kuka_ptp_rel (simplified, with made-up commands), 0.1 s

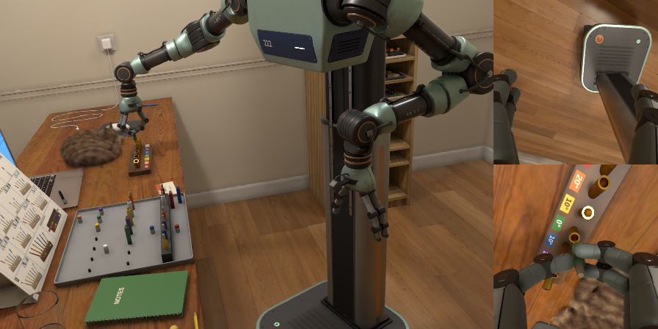R joints -6 67 58 75 -70 -40, 340 -709 868, 6 1 -100, 99 15 6, 0, tips 0 -10 128, 12 7 130, -12 7 130. L joints -57 14 141 8 -83 101, 130 259 841, 0 0 -100, 0 -100 0, 126, tips 0 75 145, 12 -74 147, -12 -74 147. Torso joints 788. Base. Camera 817 960 1429, -45 -80 -40, -84 53 -9

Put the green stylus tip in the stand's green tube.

R: PTP_REL {A1 0.06, A2 -0.01, A3 -0.09, A4 -0.01, A5 -0.02, A6 -0.08}
R: GRIP(0.1)
L: PTP_REL {A1 -0.03, A2 -0.05, A3 0.02, A4 -0.04, A5 0.02, A6 -0.03}
